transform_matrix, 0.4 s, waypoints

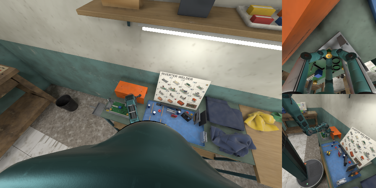R 457 183 39, -7 8 -99, -98 -19 5, 17, tips 0 -16 153, 14 8 153, -15 9 153. Base. Camera 99 14 859, 53 10 -84, 19 -98 0
matrix: 0.187 -0.980 -0.071 0.457 -0.978 -0.192 0.078 0.183 -0.090 0.055 -0.994 0.039; gripper: 0.017; thumb: 0.000 -0.016 0.153; index: 0.014 0.008 0.153; middle: -0.015 0.009 0.153
base: 0.000 0.000 0.000

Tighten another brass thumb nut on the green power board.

matrix: -0.124 -0.992 -0.033 0.456 -0.988 0.121 0.097 0.183 -0.092 0.044 -0.995 0.040; gripper: 0.021; thumb: 0.000 -0.020 0.153; index: 0.017 0.010 0.153; middle: -0.016 0.009 0.152
